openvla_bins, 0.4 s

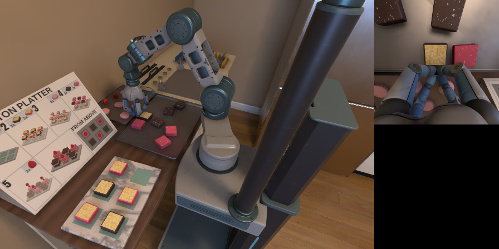R -247 -62 991, -5 75 65, -91 23 -34, 11, tips 0 -15 157, 15 0 157, 0 15 157, -15 0 157. Base. Camera 645, 5 -75 -66

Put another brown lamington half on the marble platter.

139 126 131 128 128 128 19 128 128 128 128 128 128 128 128 128 128 128 128 128 128 128
